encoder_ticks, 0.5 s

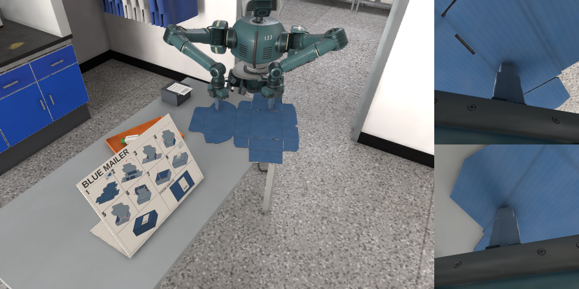R joints 113 37 -120 110 -77 70 -75, 422 -146 15, 0 0 -100, 63 78 0, 0. L joints 122 31 -126 121 -74 61 -59, 365 120 15, 0 0 -100, -69 72 0, 0. Torso joints 253. Base. Camera 1785 123 964, -74 -15 -66, -20 98 0
3336,2464,686,3302,1175,2841,1199,0,3432,2400,609,3427,1202,2747,1377,0,253,0,0,2048

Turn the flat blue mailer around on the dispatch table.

3279,2411,708,3081,1208,2873,790,0,3440,2269,624,3414,1236,2692,1714,0,253,0,0,2048
